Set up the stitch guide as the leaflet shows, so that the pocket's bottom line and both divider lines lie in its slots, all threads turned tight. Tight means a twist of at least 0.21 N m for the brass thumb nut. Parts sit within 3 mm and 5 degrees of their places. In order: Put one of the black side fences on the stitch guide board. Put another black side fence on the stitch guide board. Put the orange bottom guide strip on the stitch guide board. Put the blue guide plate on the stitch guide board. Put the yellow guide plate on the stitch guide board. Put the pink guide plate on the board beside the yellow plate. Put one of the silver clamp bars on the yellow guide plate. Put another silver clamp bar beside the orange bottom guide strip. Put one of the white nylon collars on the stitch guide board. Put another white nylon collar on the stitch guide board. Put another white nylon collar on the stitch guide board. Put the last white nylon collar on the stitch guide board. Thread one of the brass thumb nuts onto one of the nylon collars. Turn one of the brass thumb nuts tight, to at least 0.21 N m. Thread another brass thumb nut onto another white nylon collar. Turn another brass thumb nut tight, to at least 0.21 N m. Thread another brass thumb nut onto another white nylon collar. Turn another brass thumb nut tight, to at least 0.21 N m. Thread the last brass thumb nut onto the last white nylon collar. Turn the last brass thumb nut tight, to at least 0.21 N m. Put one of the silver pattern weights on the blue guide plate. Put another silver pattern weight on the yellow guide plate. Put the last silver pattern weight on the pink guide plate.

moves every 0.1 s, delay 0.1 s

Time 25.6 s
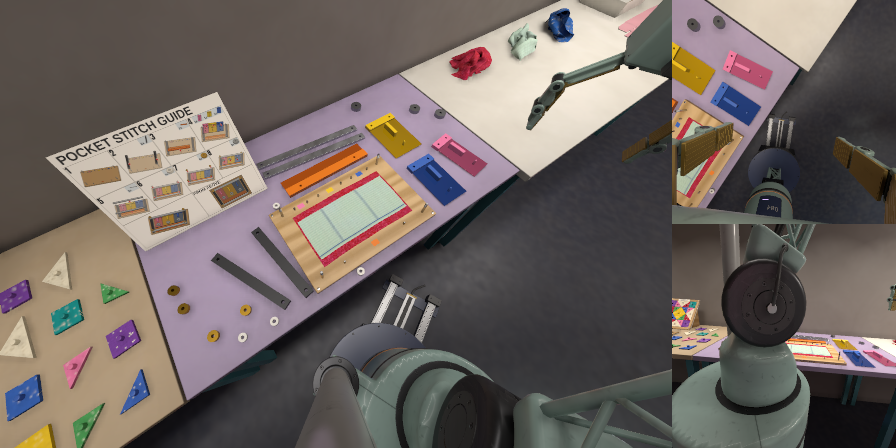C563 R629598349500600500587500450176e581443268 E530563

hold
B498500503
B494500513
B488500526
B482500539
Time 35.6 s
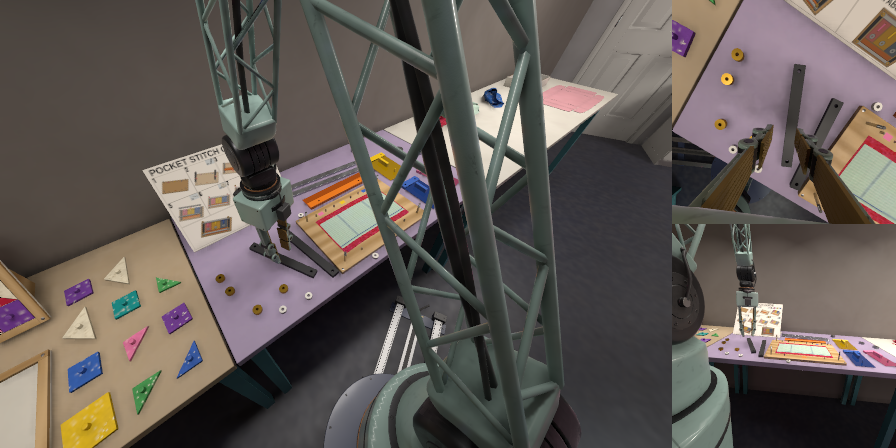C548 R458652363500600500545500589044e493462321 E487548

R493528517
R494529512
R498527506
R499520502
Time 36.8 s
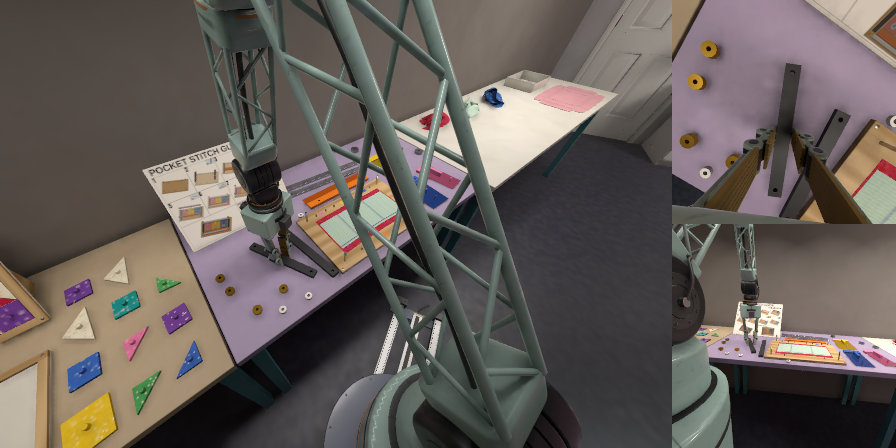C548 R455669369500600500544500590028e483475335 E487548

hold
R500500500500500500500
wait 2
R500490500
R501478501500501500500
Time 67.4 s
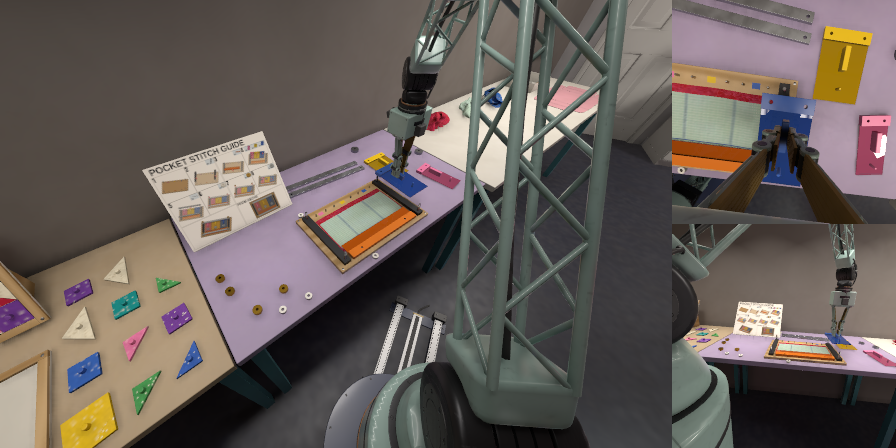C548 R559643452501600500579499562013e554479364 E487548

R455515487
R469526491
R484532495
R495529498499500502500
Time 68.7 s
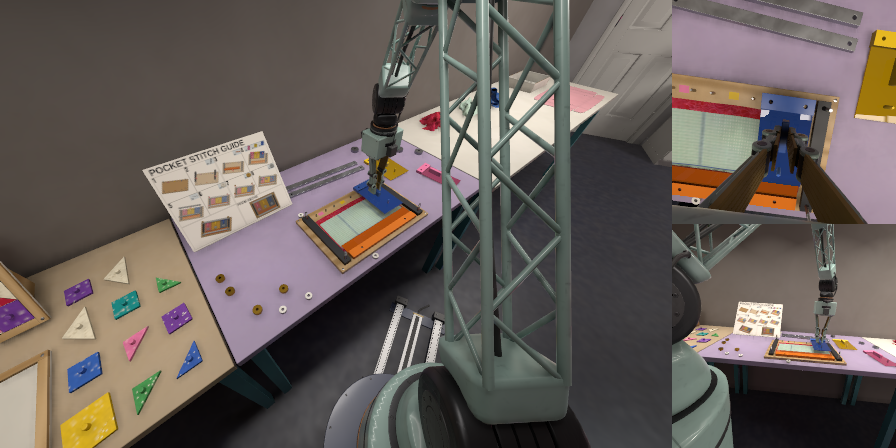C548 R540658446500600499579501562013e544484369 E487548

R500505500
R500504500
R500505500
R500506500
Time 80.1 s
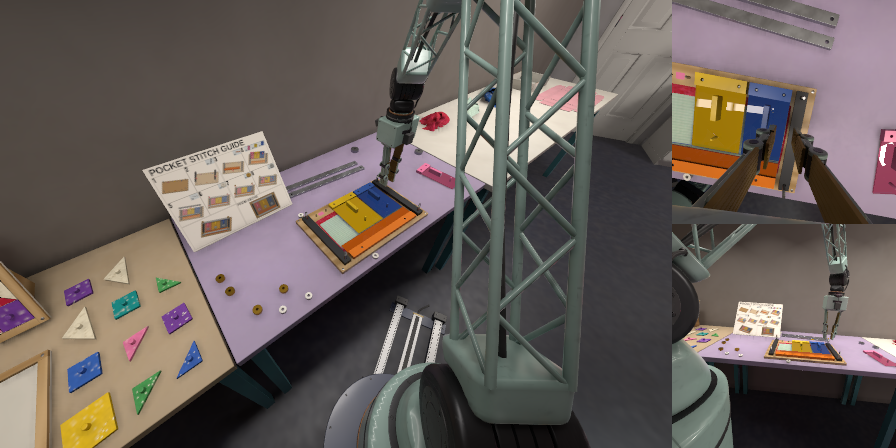C548 R555649451499600498576502565032e553483368 E487548

R547501529501498499500
R547501530502498498500
R547501529502498498500
R547501530
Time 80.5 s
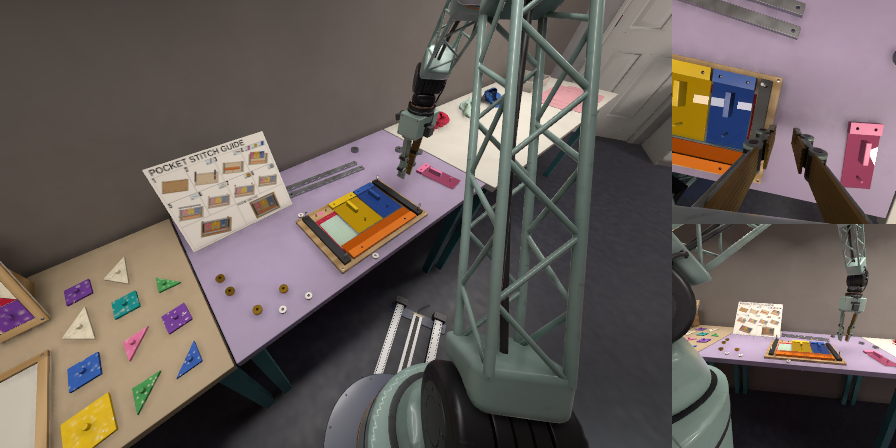C548 R574650464499600498574502568032e564490374 E487548

R548501530501498499500
R546501530
R546502529502498499500
R547503529
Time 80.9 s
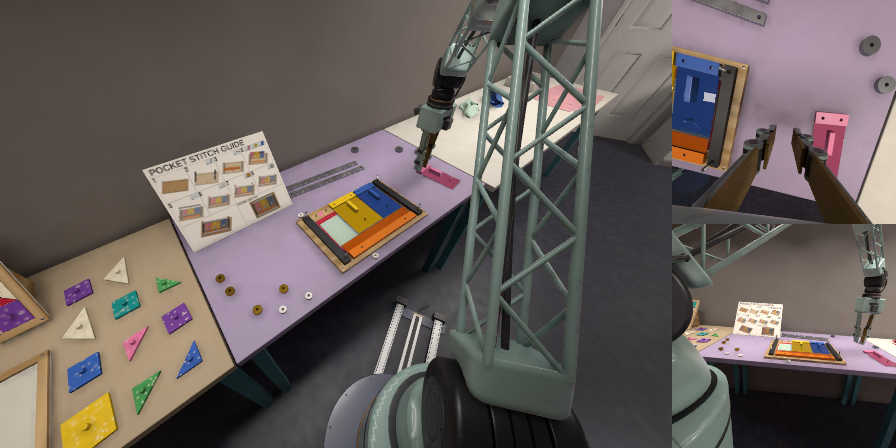C548 R594649476499600498572502570032e575500381 E487548

R545505528502498498500
R540508525502498498500
R529511519502498499500
R518512512
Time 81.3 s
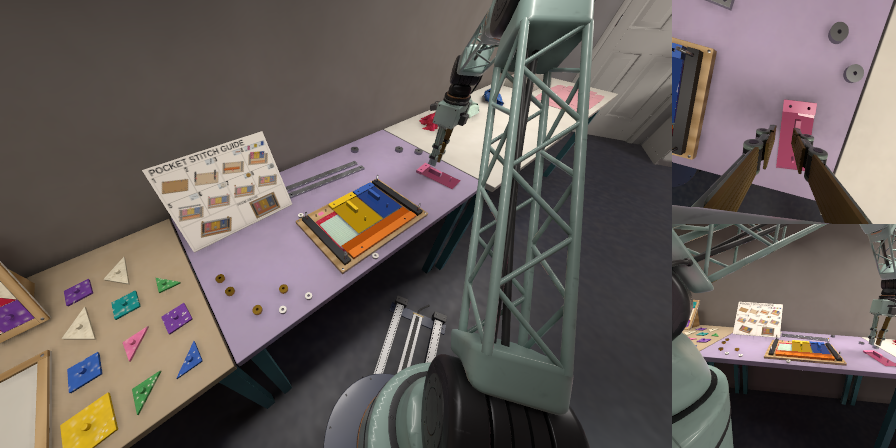C548 R612651487499600499570502572032e585512387 E487548

R508511507
R502506502
hold
hold
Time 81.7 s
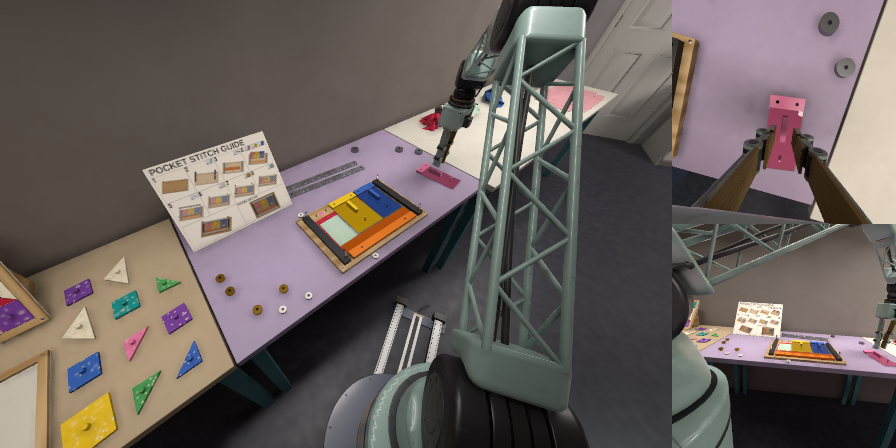C548 R618655491499600499569501572032e589517390 E487548

hold
R500510500500499499500
R499518501
R499525501
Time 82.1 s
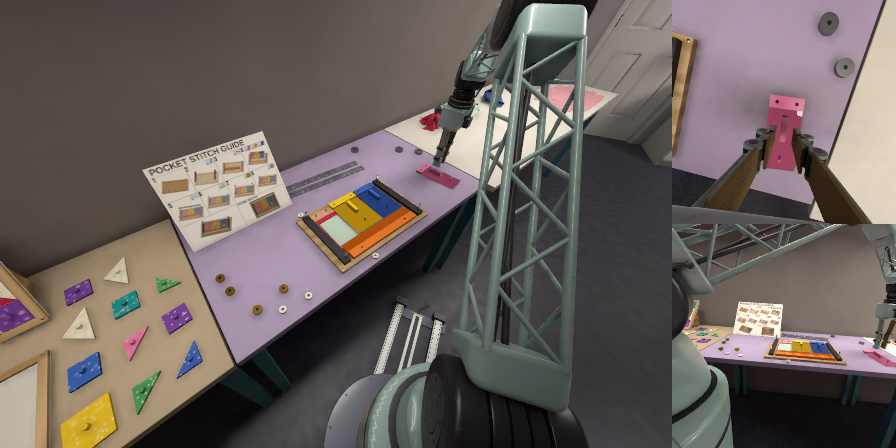C548 R618656491500600500569500573032e588517390 E487548

R500522500
R500519500
R500514500
R500507500
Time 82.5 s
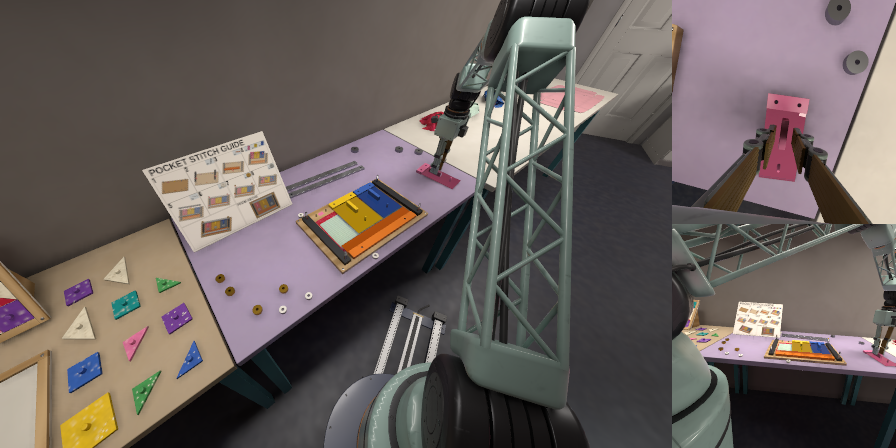C548 R617666491500600500568500573032e589522393 E487548

hold
hold
R500499500500500500468
hold
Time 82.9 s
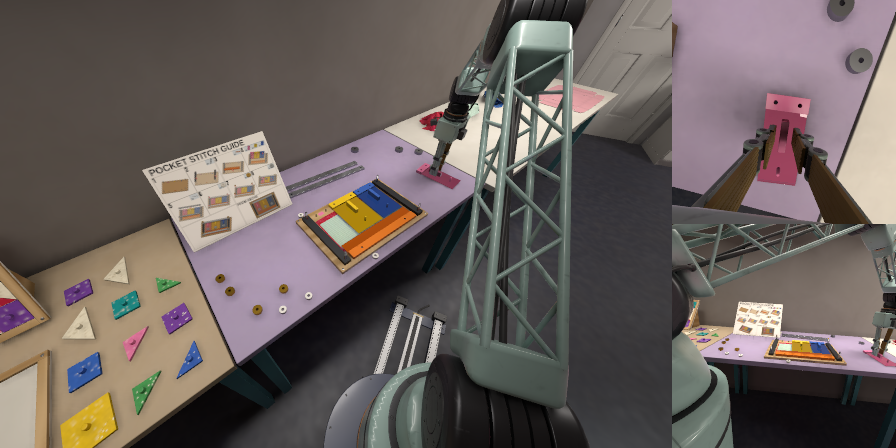C548 R617667491500600500568500573032e589523393 E487548

R500500500
hold
hold
hold
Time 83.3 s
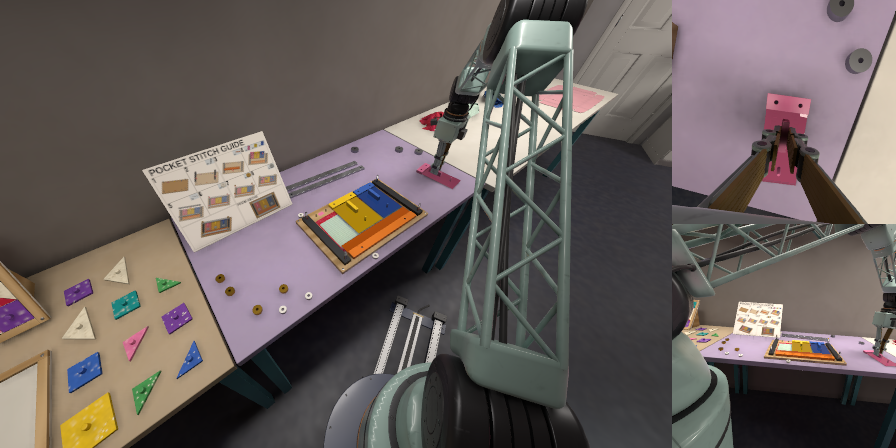C548 R617667491500600500568500573013e589523393 E487548

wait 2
R499490500
R497479499
R488466492
R476464484500501500500
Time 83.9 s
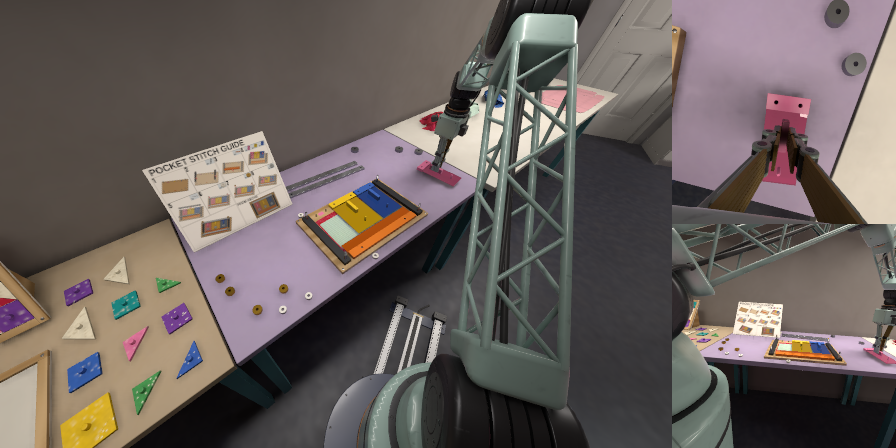C548 R617661490500600500568499573013e588520392 E487548

R465467477
R458475473499502500500
R455485470
R453489469497502501500
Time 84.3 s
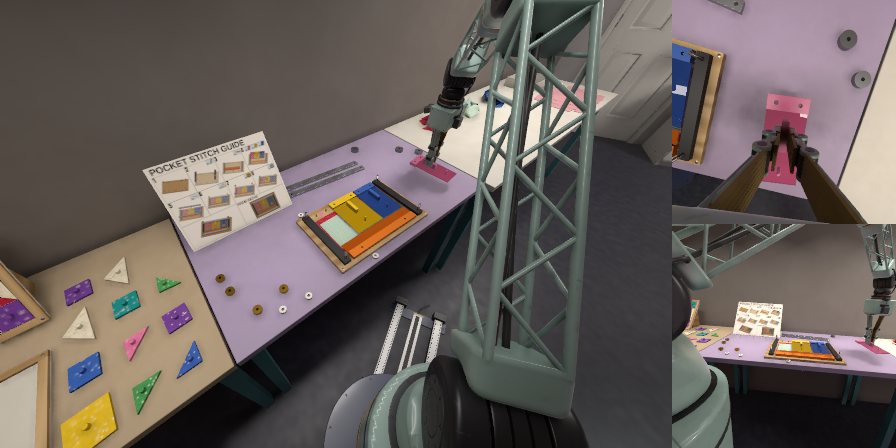C548 R601650481501600502570498571013e580503383 E487548

R453492469
R453494470498501501500
R452497469498501501500
R452498469498502501500
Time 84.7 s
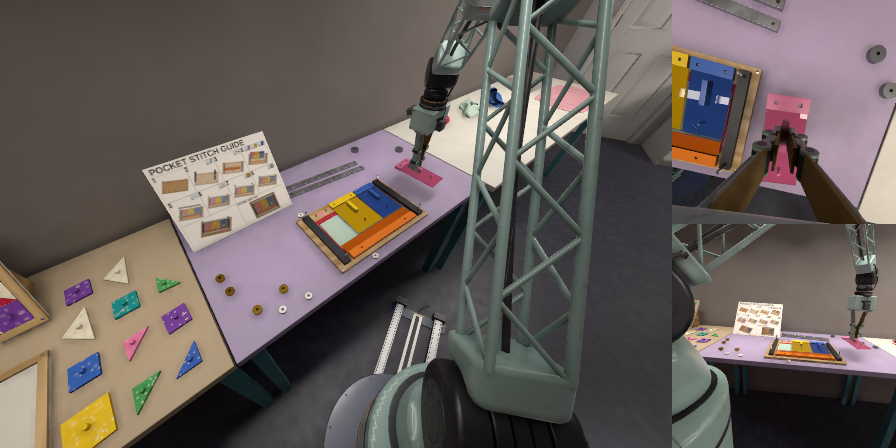C548 R582647468502600502571498570013e568491375 E487548

R452500469
R453499469498502502500
R453499468
R452500468
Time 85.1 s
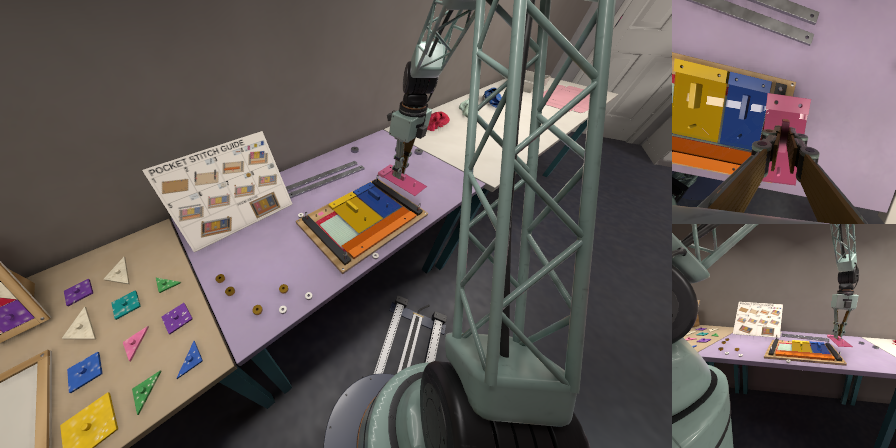C548 R562646454501600501573498568013e557483368 E487548

R452500469498501501500
R452500470498502501500
R452500469499502501500
R452500469499502501500
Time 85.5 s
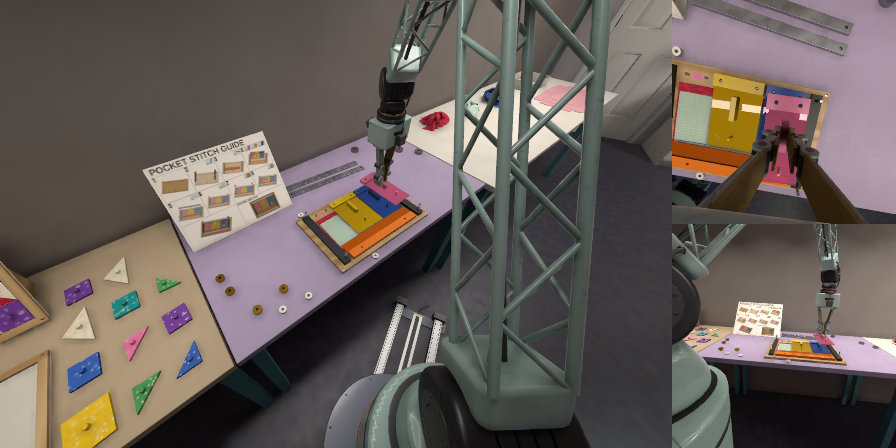C548 R542646441501600501575498567013e546476361 E487548

R453500469
R453500469498501501500
R452502469498502502500
R452503469
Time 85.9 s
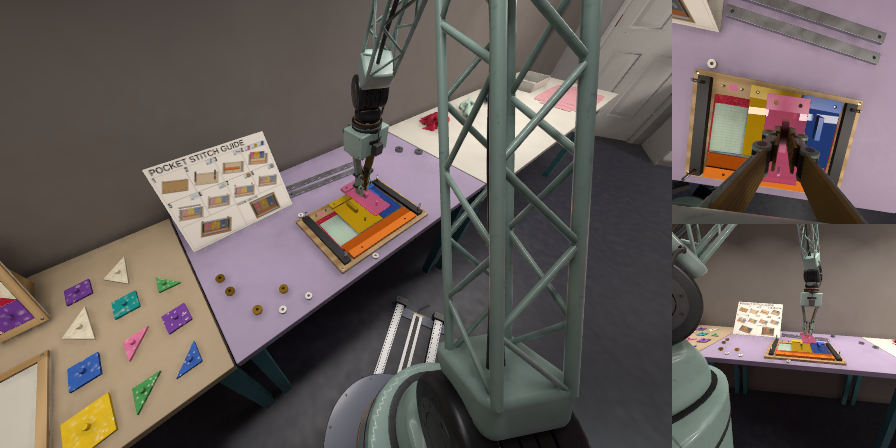C548 R522647428502600501576498565013e534471354 E487548

R452507469499501502500
R454510470499502501500
R459515474
R466520479498501501500
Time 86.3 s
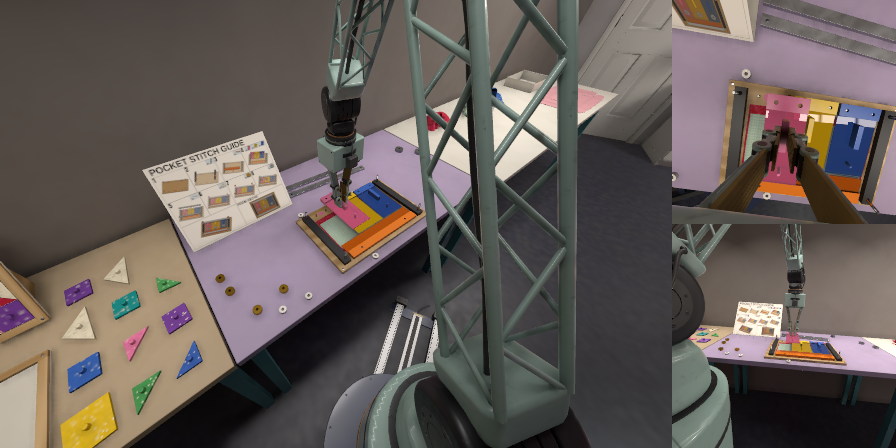C548 R503650415502600501578498563013e523469349 E487548

R479521487498501502500
R490518494
R497510499
R499504501
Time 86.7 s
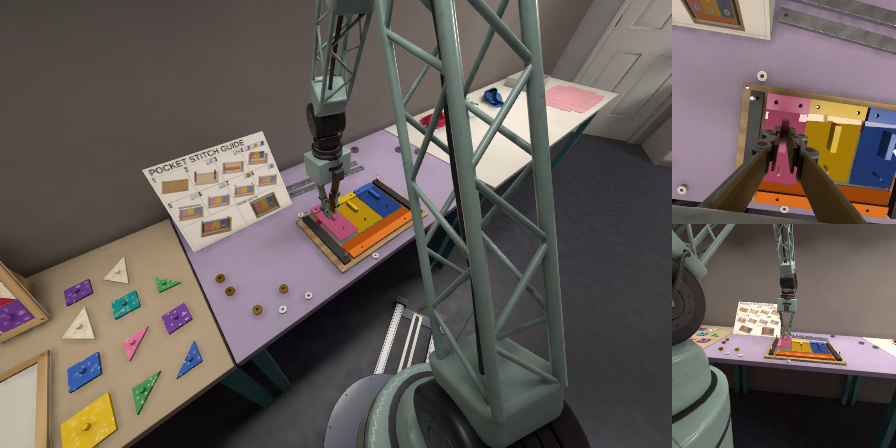C548 R495657410501600499578499562013e515473351 E487548

hold
hold
R500502500
R500504500500501500500
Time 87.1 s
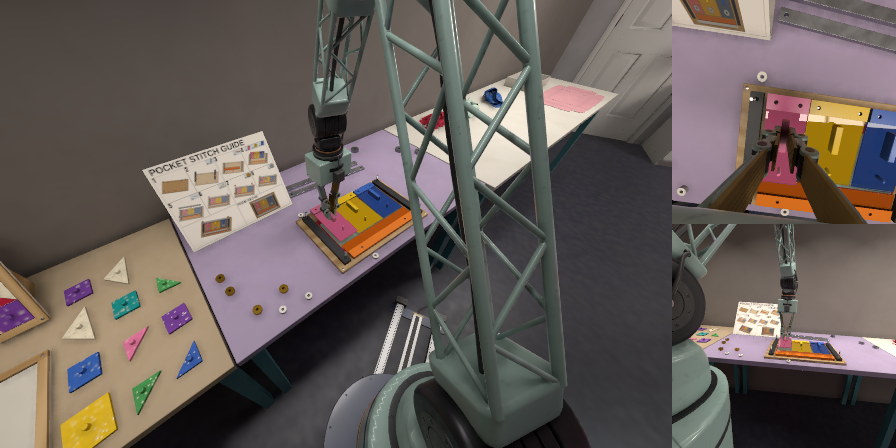C548 R495658410500600499578500562013e516473352 E487548

R500505500
R500505500
R500506500
R500507500
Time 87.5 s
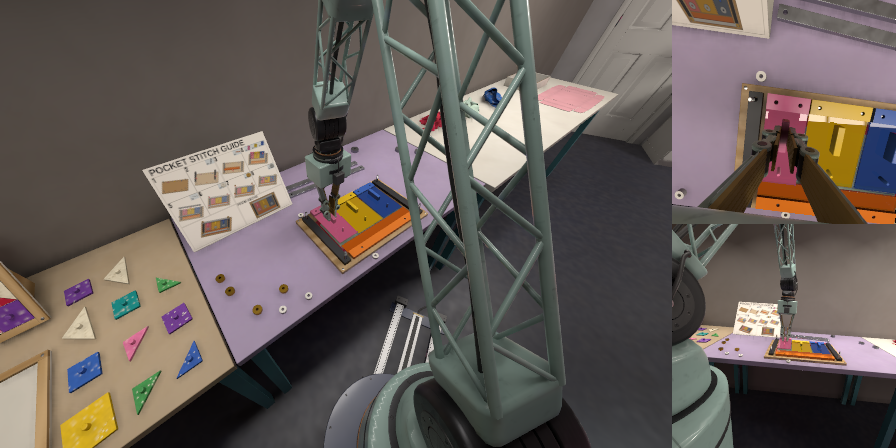C548 R495660410500600499579500561013e515474353 E487548

R500507500
R500507500
R500505500
hold
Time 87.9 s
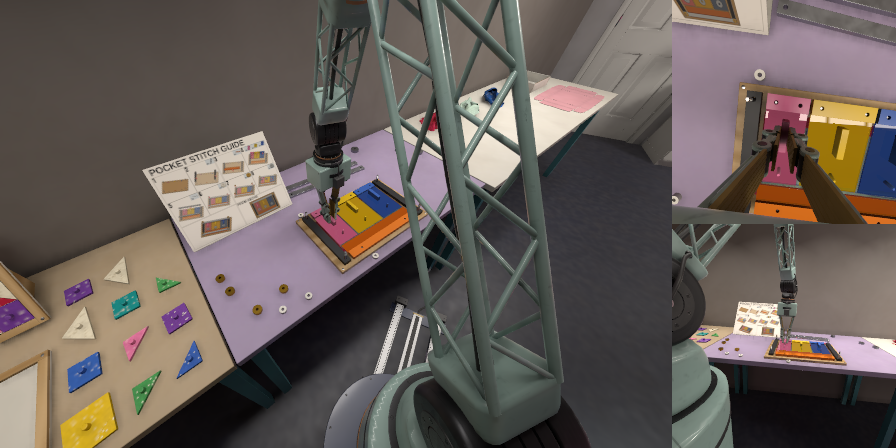C548 R495663410500600500579500561013e514476355 E487548

hold
R500501500500500500513
hold
hold
hold
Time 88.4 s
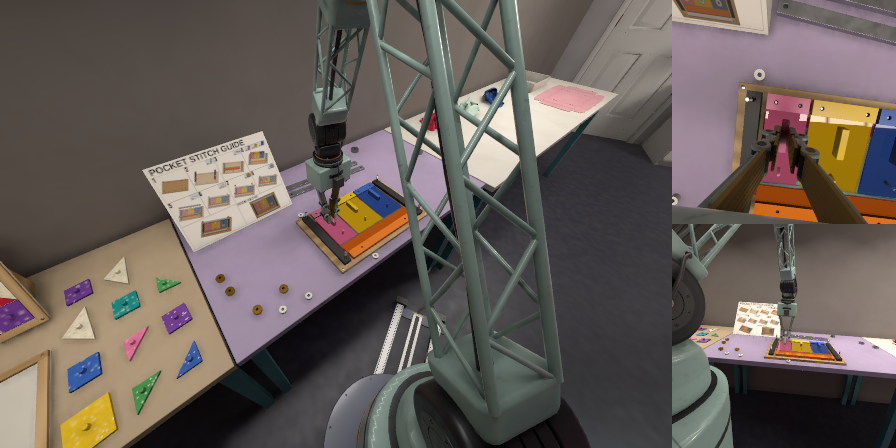C548 R495663410501600500579500561020e514477355 E487548

R500498500
R500491500
R500481501
R500471507500499500500
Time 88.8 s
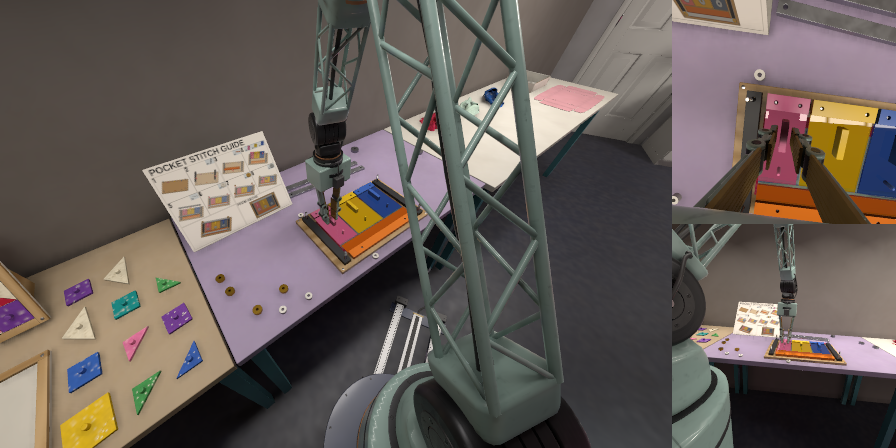C548 R495662410501600499579500561026e515476354 E487548

R499466516500497500510
R498475532500490500500
R496488545499481500500
R496499553499476500500
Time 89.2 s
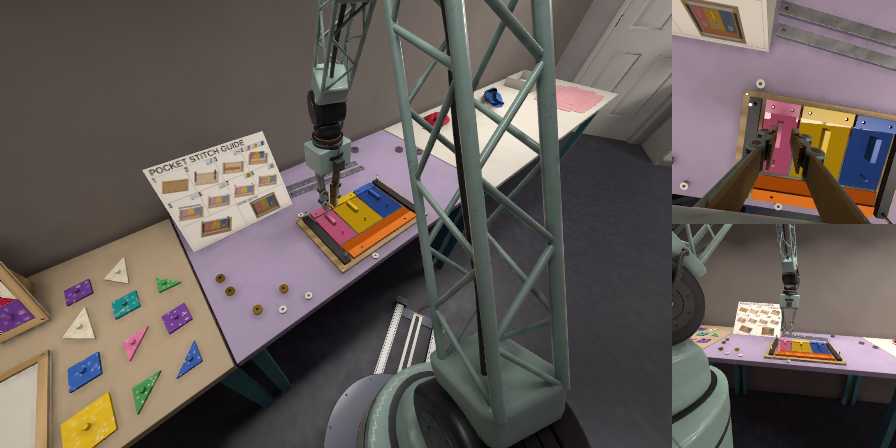C547 R495650417500600500575500566027e517471350 E487548

R496500555500473500500
R496500554501472501500
R495502554502472501500
R496502554502473501500
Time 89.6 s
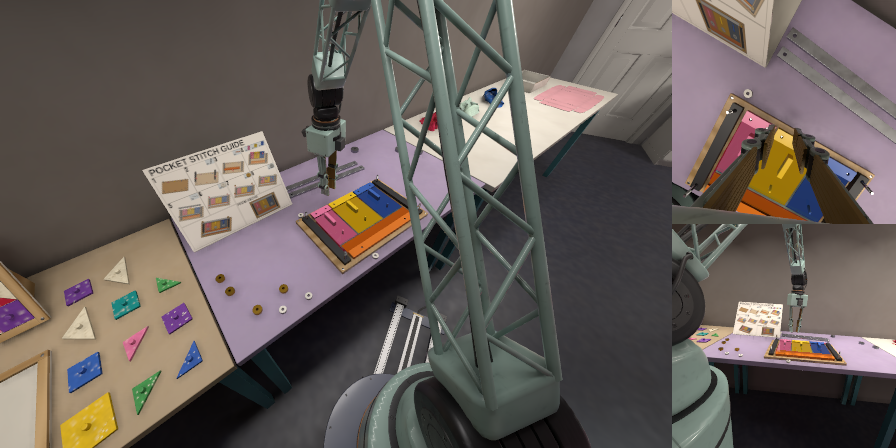C548 R493649439500600498545502589036e517481361 E487548

R496501554503473500500
R496502555503472500500
R495501554503472501500
R496502554502473501500
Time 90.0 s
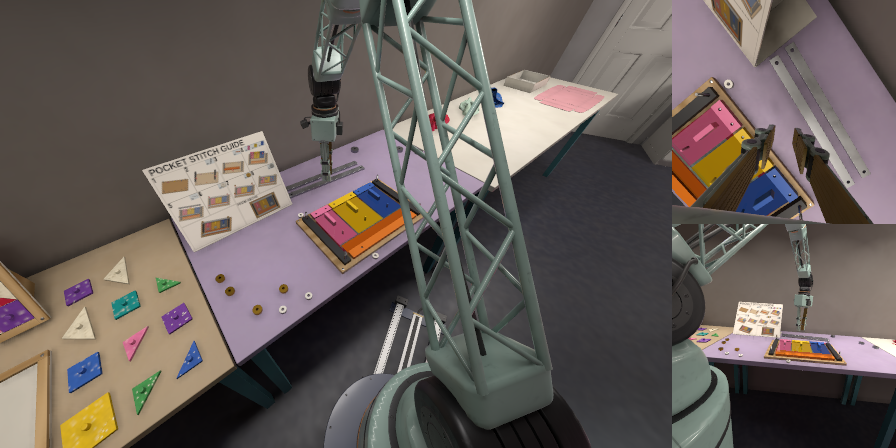C548 R491649461501600498507502600036e516492373 E487548

R496503553502473501500
R496506548502472501500
R497508541503473501500
R497510529503478501500
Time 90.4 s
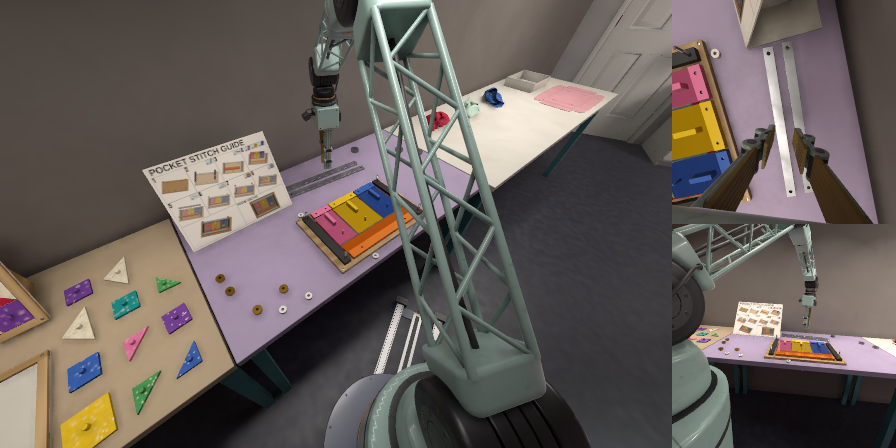C548 R490650482500600497468503595036e516507385 E487548

R498511517503484500500
R499508507503491500500
hold
hold
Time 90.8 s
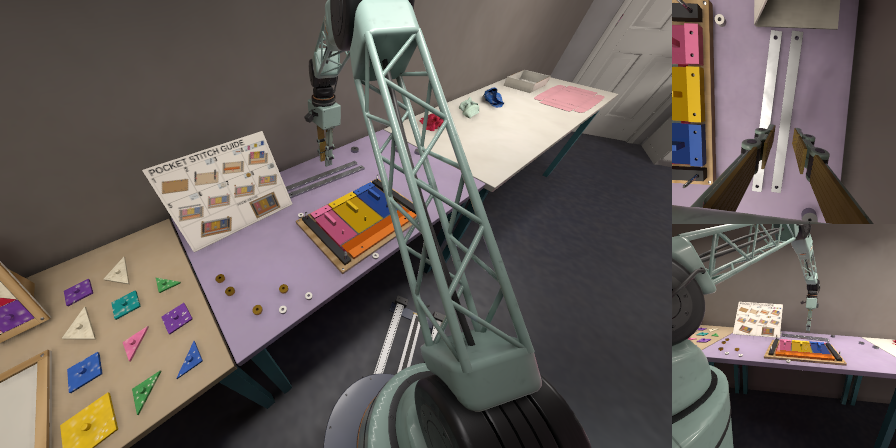C548 R489654490500600499445501584036e515515390 E487548

R500500500
R500501500
R500507500
R499515500
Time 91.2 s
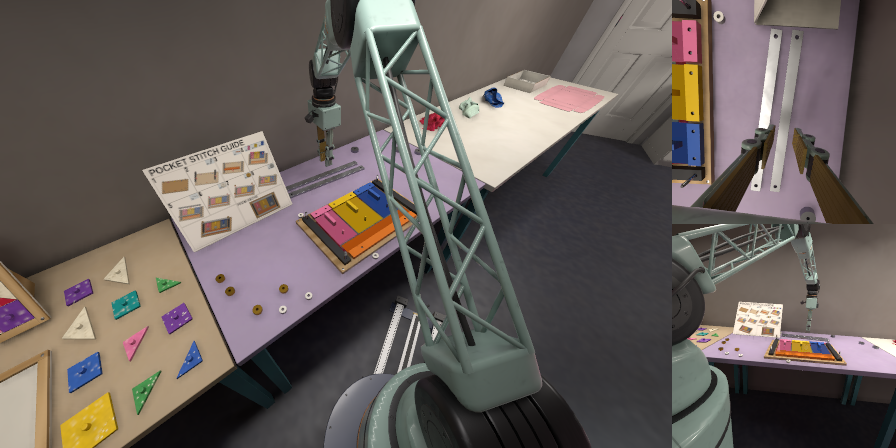C548 R489654490500600500445500584036e515514389 E487548

R499524501
R499528500
R500526500
R500519500
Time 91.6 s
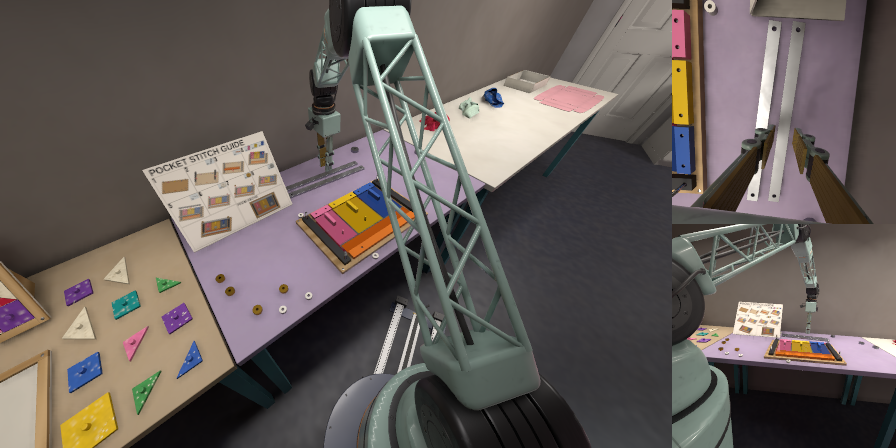C548 R489662490500600500445500584036e514518392 E487548

R500513500
R500512500
hold
R500502500
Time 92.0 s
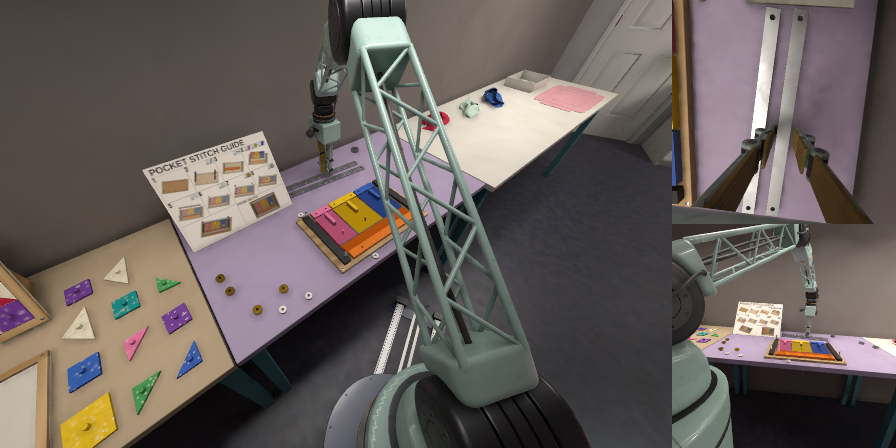C548 R489669491500600500445500584036e514522394 E487548

hold
R500500500500500500464
hold
hold
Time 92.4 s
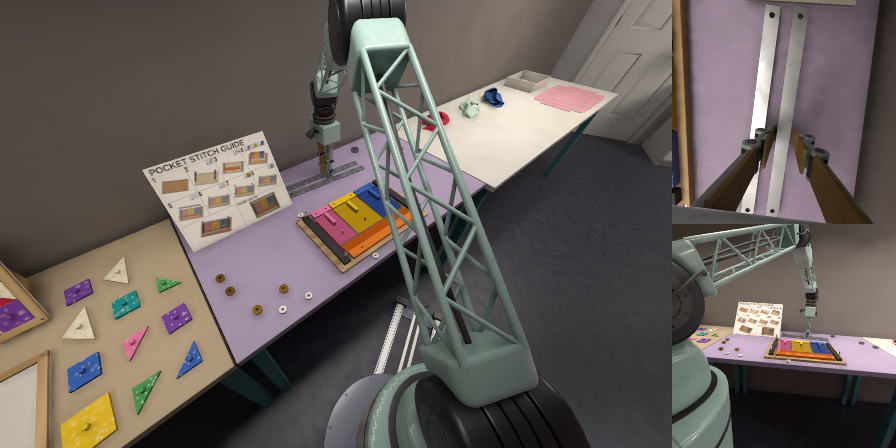C548 R489670491500600500445500584036e514522394 E487548

hold
hold
hold
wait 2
R500491500
